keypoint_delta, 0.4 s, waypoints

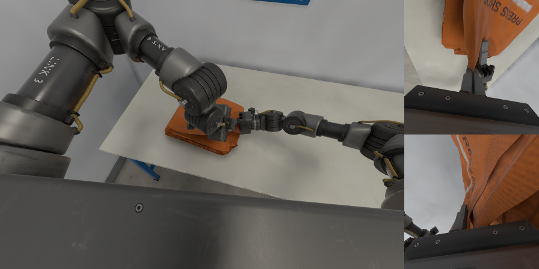R 93 534 357, -97 24 7, 24 97 -2, 19. L 99 447 288, 46 82 36, 16 -47 87, 3. Base. Head 5 60. Camera 646, 0 87 50, 100 0 0

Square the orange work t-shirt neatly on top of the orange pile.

R501503500503508501499491501 L500500500501498504499502496 B500500500 E500500
